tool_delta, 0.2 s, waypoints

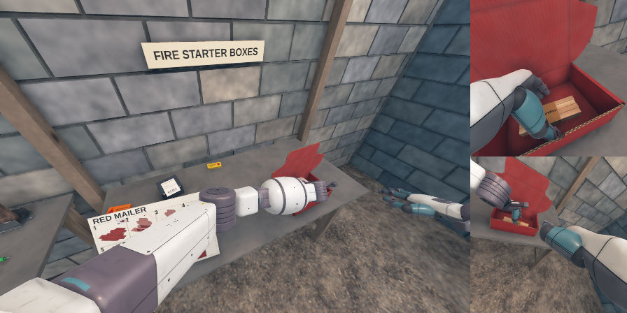R 606 534 293, -1 100 0, 3 0 100, 50, tips 78 113 85, 38 177 120, 6 189 125. L 396 735 579, 32 94 13, 36 0 -93, 93, tips 21 -1 154, 30 -115 155, 6 -114 155. Base. Camera 1554, 0 62 78, 100 0 0

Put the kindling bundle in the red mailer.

R500500500500500500501t497500499i500500500m501500501 L511501473500500500501t500501500i500500500m500499500 B500500500
